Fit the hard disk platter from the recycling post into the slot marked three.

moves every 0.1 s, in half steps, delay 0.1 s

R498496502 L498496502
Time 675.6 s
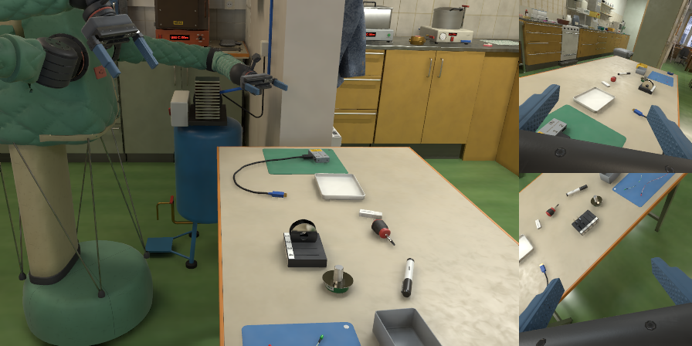C522 R434550517558575469450502413110e281534509 L516591665554507416416502446110e447593831

R513500494502502498500
R535506480506506497500
R561516465519518490500
R578524453534530482500
R589534444543540479500 L498498502
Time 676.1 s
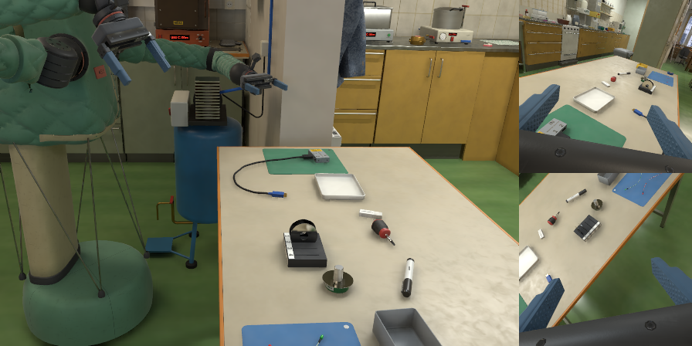C522 R446554509560575473441518422110e291537503 L516591665554507416416502446110e448593831

R592540441547542478500
R592544443547542480500
R592550441549542480500
R590556440549542482500
R588560440548542484476
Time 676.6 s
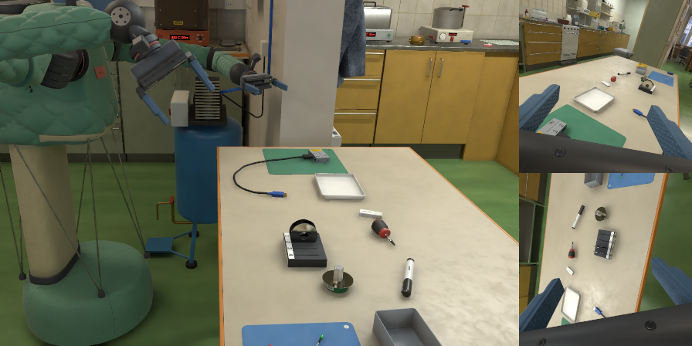C522 R469566494564575481426554461110e307544497 L516591665554507416416502446110e447593831

R586562442548540488500
R581564445546538487500
R581568445548538490500
R581568447547538492500
R581570449547538492500
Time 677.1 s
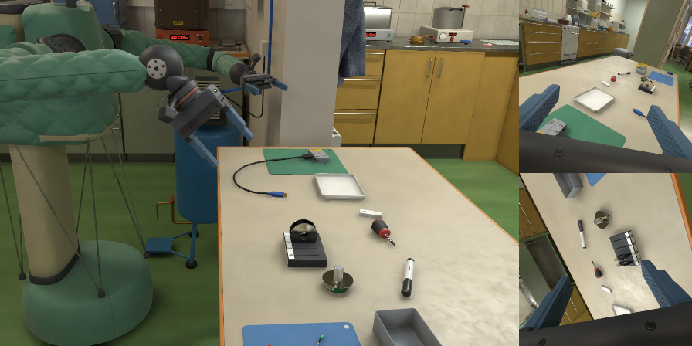C522 R493585478567574492428567517086e328555492 L516591665554507416416502446110e447593831

R580574451551540494500
R578576455551540496500
R578580457553542496500
R578580459555544499500
R577582463558544501500e610568520
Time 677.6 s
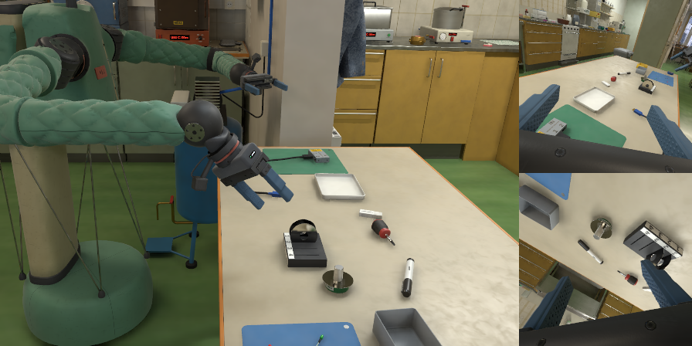C522 R514606465568573502446548569086e350570491 L516591665554507416416502446110e447593832

R574582473558544503500e614564524
R565572482552542504500e599556528
R554566488544534505500
R545556493532524504500
R536544500520516502500
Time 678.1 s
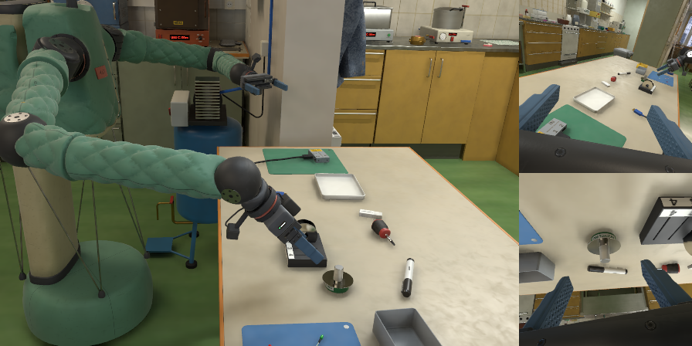C522 R532628458568572513476505597086e374584496 L516591665554507416416502446110e447593832

R524530503
R512516503
hold
hold
R498494502
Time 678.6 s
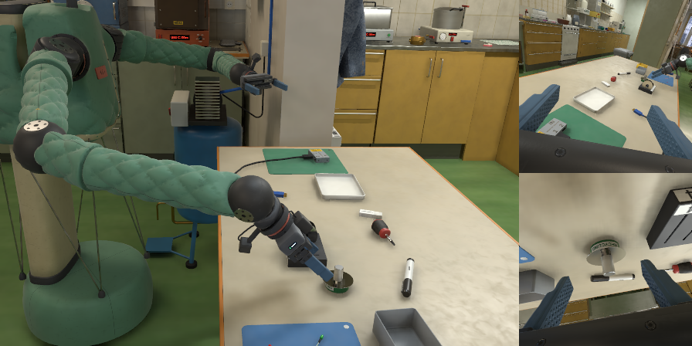C522 R537634459568572514481500598086e382589499 L516591665554507416416502446110e447593832

hold
hold
R498494502
R496490502
hold
R496492503
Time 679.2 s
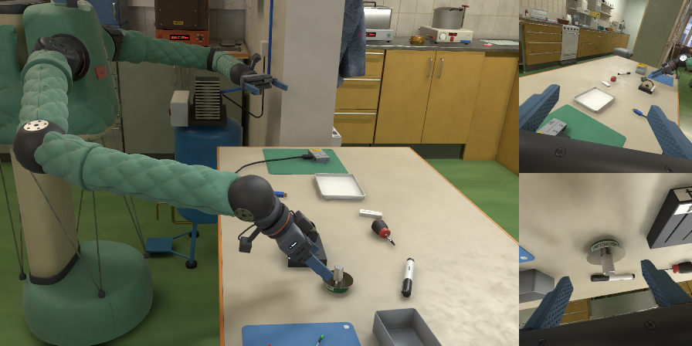C522 R537634459568572514481500598086e382589499 L516591665554507416416502446110e447593832

hold
hold
R508510503
R519524506
R529534512
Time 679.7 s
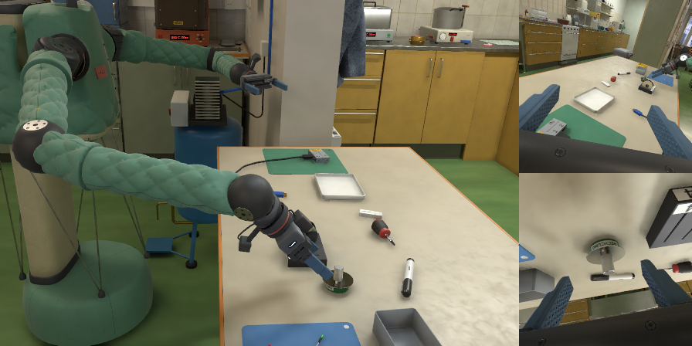C522 R539636459568572514481500598086e384590501 L515591665554507416416502446110e447593832

R531534510
R529532510
R525526509500500500494
R517516506
R509508505498500500496
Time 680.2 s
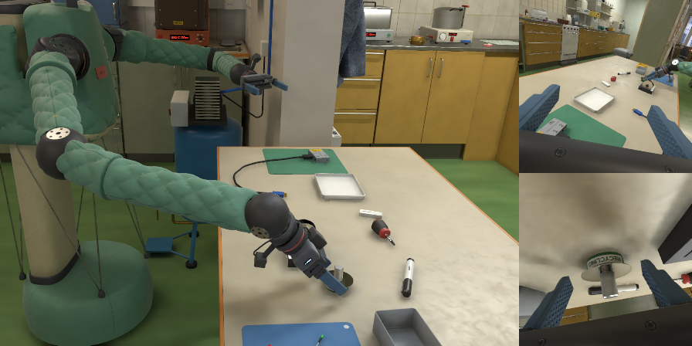C522 R546645461568572514480499598080e392595505 L516591665554507416416502446110e447593832

R503500504
hold
hold
R498496502500500500494
hold
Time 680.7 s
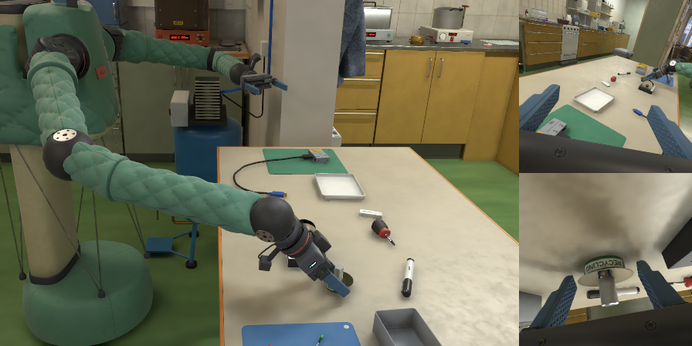C522 R548646461568572514480500598076e394595506 L515591665554507416416502446110e447593832

R498496502500500500494
hold
R496494502500500500494
hold
hold
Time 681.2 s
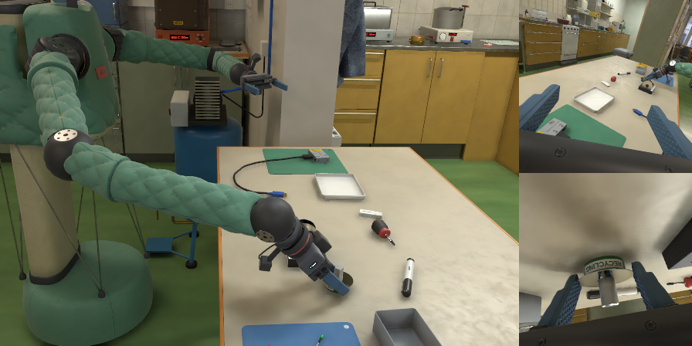C522 R548647461568572514480500598065e395595506 L516591665554507416416502446110e447593832

hold
R498482502
R498470502
R498464502
R498464504
R498460504
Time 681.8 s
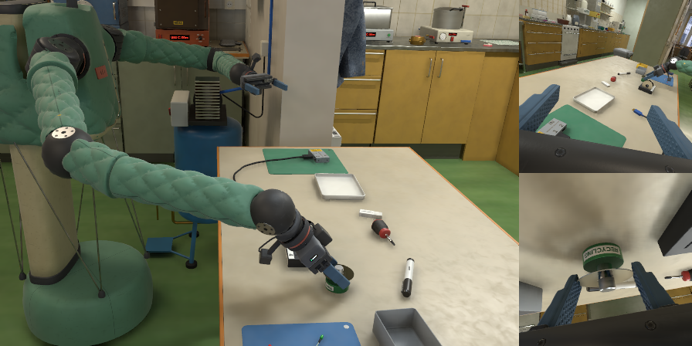C522 R548642461568572514480500598064e394594505 L515591665554507416416502446110e447593832

R498458504498500498500
R495454505486498496500
R493448509470492494500
R488448515450488496500
R485454520436484498500
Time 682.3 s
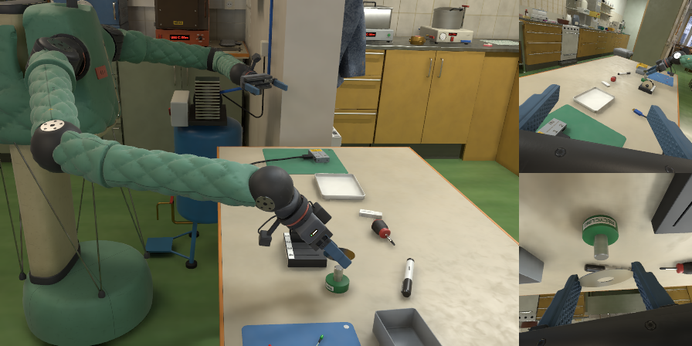C522 R547631462569572505477515596064e390589502 L516591665554507416416502446110e447593832

R485462524431482506500
R484466528428482513500
R482468532427482521500
R480474536430482530500
R477478538433482538500
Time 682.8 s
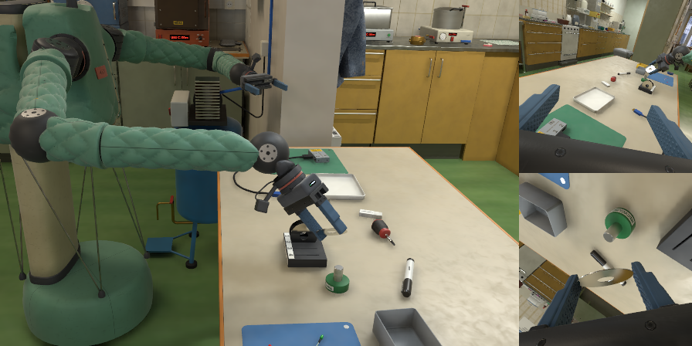C522 R543622469563571469457565562064e381582498 L516591665554507416416502446110e447593832

R475482537438482543500
R475488539443482552500e550494518
R477490540449484558500e564494524
R477494538456484563500e571498529
R478500536464486566500e569496531
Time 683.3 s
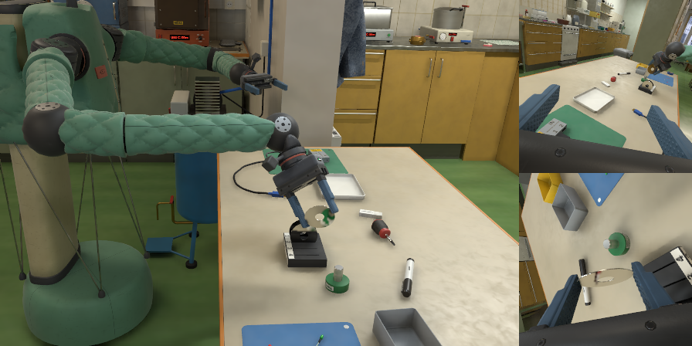C522 R537619480535571438417553514064e391579501 L516591665554507416416502446110e447593831

R480502530472488563500e573496533
R483502526479488558500
R485504522488490549500
R488506519493492539500
R488508517496496530500
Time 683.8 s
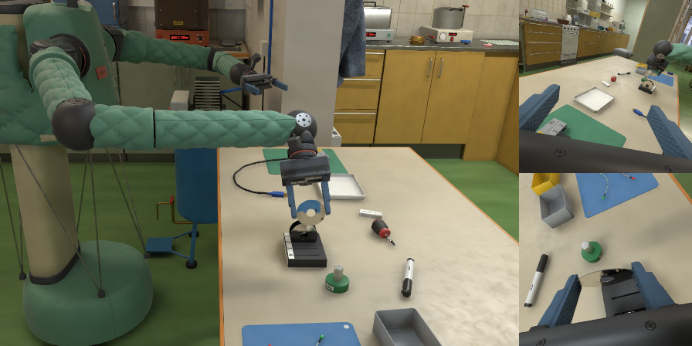C522 R533621486508570429400509497064e403577507 L516591665554507416416502446110e447593831

R488510515498498518500
hold
R497500506500500502500
hold
hold
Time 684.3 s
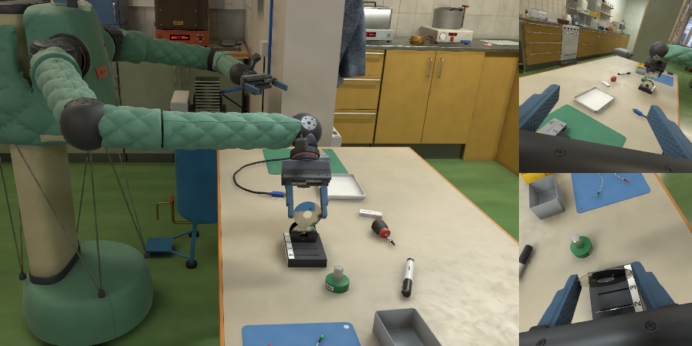C522 R532623488503569428400500497064e405578508 L515591665554507416416502446110e447593832

R500508500
R500522500
R498532502
R498536502500498500500
R498532502
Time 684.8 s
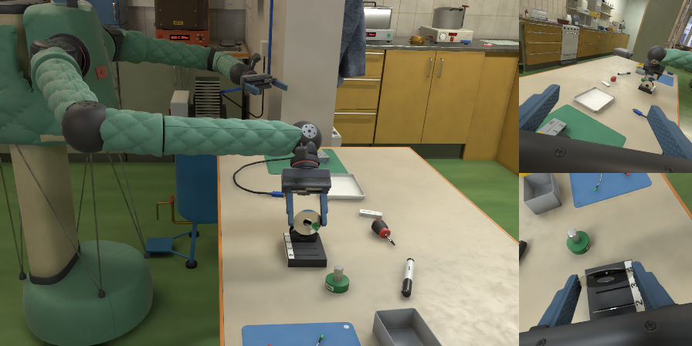C522 R532630488503569428400500496064e405580508 L516591665554507416416502446110e447593831

R498526504
R498518504
R498510502
hold
hold
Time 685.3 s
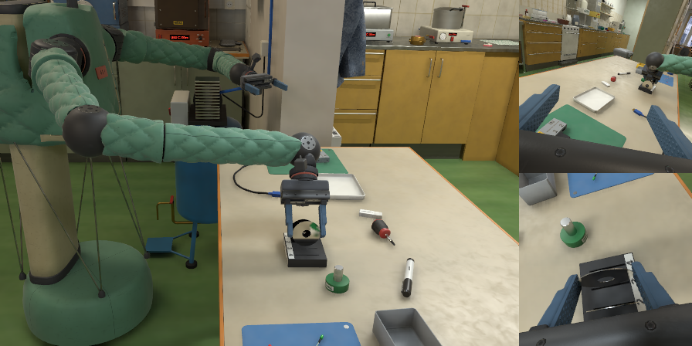C522 R532636488503569428400500496064e405582509 L516591665554507416416502446110e447593831

hold
hold
hold
hold
R500496504
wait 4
R496498500
R496502500
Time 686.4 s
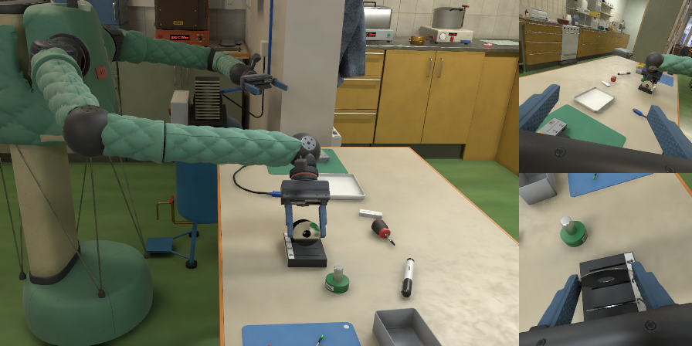C522 R532636488503569428400500496064e405582509 L516591665554507416416502446110e447593831

R498504500
R498504502
R498504502
R498506502
R498506502
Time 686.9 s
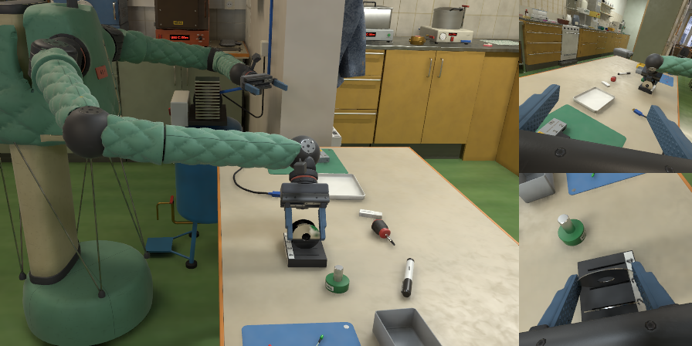C522 R532638488503569428400500496064e405583509 L516591665554507416416502446110e447593831

R498504502
R498504502
R498504502
R498502502
R498500502
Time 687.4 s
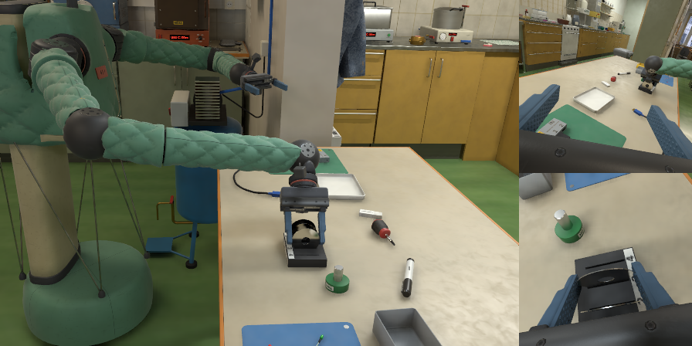C522 R532640488503569428400500496064e406584509 L516591665554507416416502446110e447593831

R498500502
hold
R500498502
R500500502
hold
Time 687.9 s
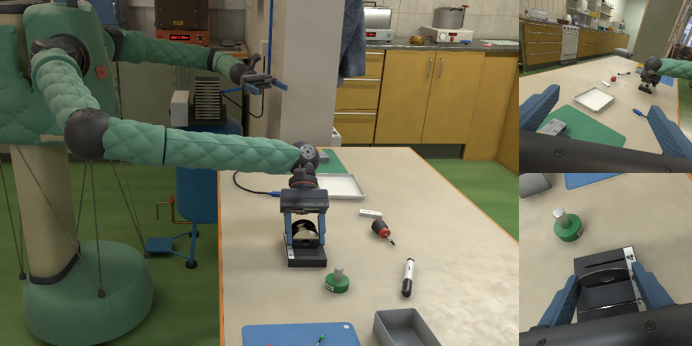C522 R532641488503569428400500496064e406584509 L515591665554507416416502446110e447593831

R498502502
hold
R498496502
hold
hold
hold
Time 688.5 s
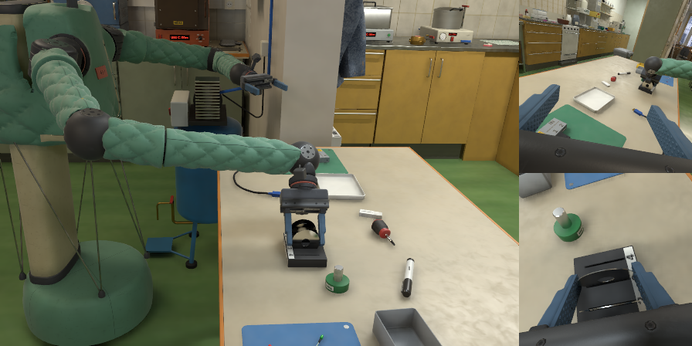C522 R532641488503569428400500496064e406584509 L516591665554507416416502446110e447593831

hold
hold
R498496502500500500512
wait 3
R498488504500500500510
R497472508
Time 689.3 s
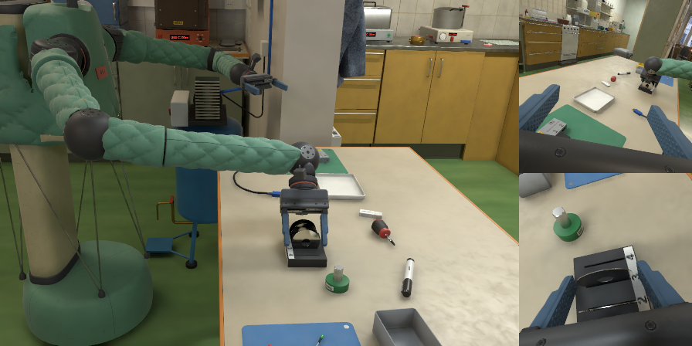C522 R532641488503570428400500496085e406584509 L516591665554507416416502446110e447593831

R499450512
R498428520
R497416528
R496418530
R496432530
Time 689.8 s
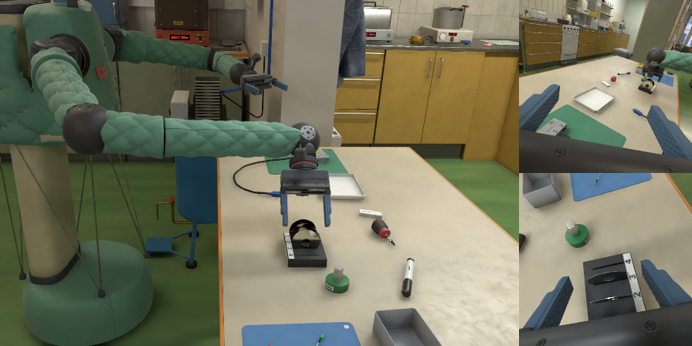C522 R532628491503570428400500496086e405580508 L516591665554507416416502446110e447593832

R497448524
R498464518
R499482510
hold
hold
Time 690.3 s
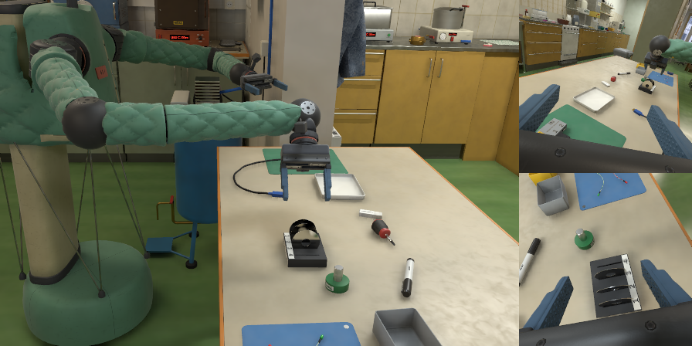C522 R532616497503570428400500496086e406577508 L516591665554507416416502446110e447593831

hold
hold
hold
hold
hold
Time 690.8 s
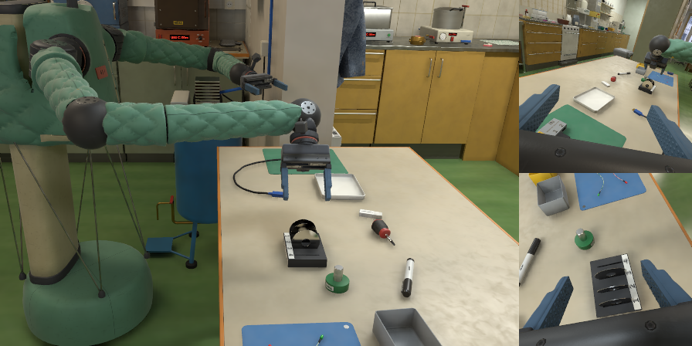C522 R532616497503570428400500496086e406577509 L516591665554507416416502446110e447592831

hold
hold
hold
hold
hold
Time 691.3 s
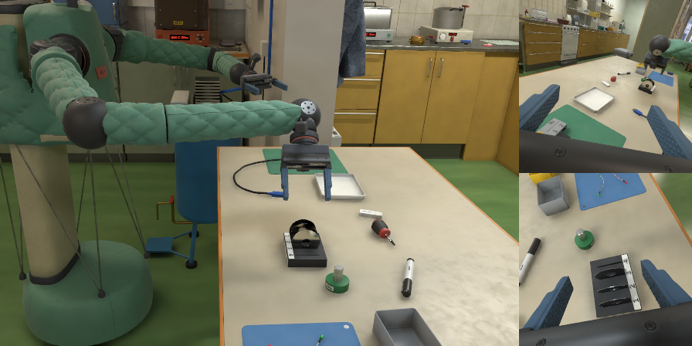C522 R532616497503570428400500496086e406577509 L516591665554507416416502446110e447592831

done
